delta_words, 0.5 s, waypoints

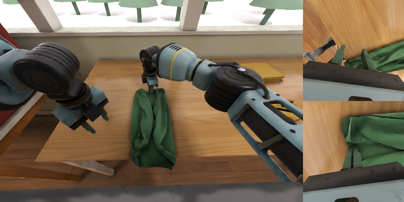R -4 410 423, 0 100 0, 26 0 -97, 3. L -179 310 164, 0 100 0, 55 0 84, 45. Base. Head -1 50. Camera 424, 0 76 65, 100 0 0

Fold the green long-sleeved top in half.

R right 2 up 2 away 10 tipaway 5 open 1 L right 8 ccw 2 B500500500
